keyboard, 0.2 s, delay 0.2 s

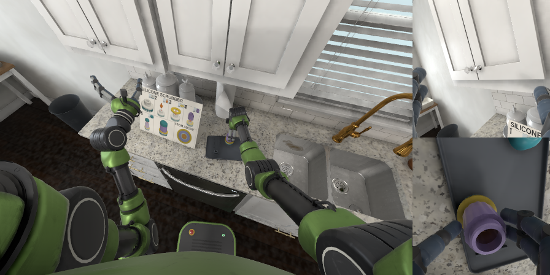R 155 842 555, -4 98 -20, -12 -20 -97, 47, tips 0 -33 145, 12 31 146, -12 32 147. L -319 380 486, -39 -21 90, 83 34 44, 126, tips 0 75 145, 12 -74 147, -12 -74 147. Base. Head 5 57. Camera 1828, 0 84 54, 100 0 0

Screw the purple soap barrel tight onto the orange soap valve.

R> r2 s3 x20 thumb 0 -2 0 index 0 2 0 middle 0 2 0
